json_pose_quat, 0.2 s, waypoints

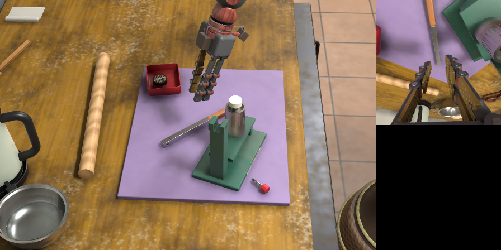R 757 291 160, 27 24 -93, -64 77 1, 29. Camera 577 1534 1224, 12 -72 -69, -99 -14 -3
{"arm": {"position": [0.757, 0.291, 0.160], "rotation": [0.171, -0.332, 0.925, 0.067], "gripper": 0.029}}

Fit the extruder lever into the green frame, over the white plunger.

{"arm": {"position": [0.762, 0.288, 0.108], "rotation": [0.177, -0.335, 0.923, 0.067]}}
